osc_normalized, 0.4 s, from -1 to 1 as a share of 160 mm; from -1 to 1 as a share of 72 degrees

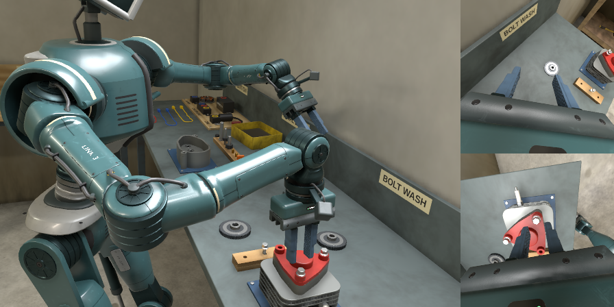R 530 -222 153, 6 -1 -100, -82 -58 -4, 28. L 557 216 249, 61 -36 -71, -51 -86 -1, 60. Base. Camera 494 -891 606, -15 92 -37, 98 17 5

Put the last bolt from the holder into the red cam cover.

[-0.376, 0.312, 0.198, -0.011, 0.020, 0.379, 0.49, 0.000, 0.000, 0.000, 0.000, 0.000, 0.000, -0.09, 0.000, 0.000, 0.000]
